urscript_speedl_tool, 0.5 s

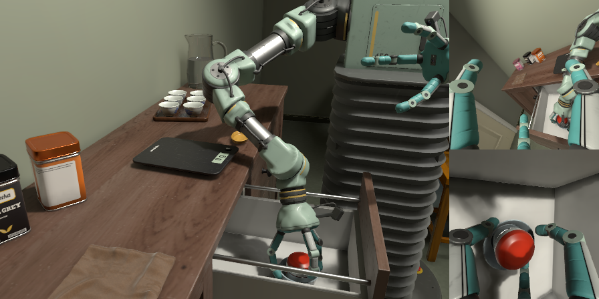R 178 575 680, 14 86 -48, -71 -25 -66, 78, tips 0 -55 147, 26 15 144, -49 29 147. L 318 138 739, -97 7 -22, -21 6 97, 142, tips 0 82 147, 71 -41 147, -71 -41 147. Camera 1211, 0 39 92, 100 0 0

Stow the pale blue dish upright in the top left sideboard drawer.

speedl(in_tool([0.002, -0.001, -0.001, 0.00, 0.00, 0.00]), a=5) # right
rq_move(143) # right
set_thumb([0.000, 0.000, 0.000]) # right
set_index([0.000, 0.000, 0.000]) # right
set_middle([0.000, 0.000, 0.000]) # right
speedl(in_tool([0.000, 0.000, 0.000, 0.00, 0.00, 0.00]), a=5) # left
rq_move(0) # left
set_thumb([0.000, 0.000, 0.000]) # left
set_index([0.000, 0.000, 0.000]) # left
set_middle([0.000, 0.000, 0.000]) # left
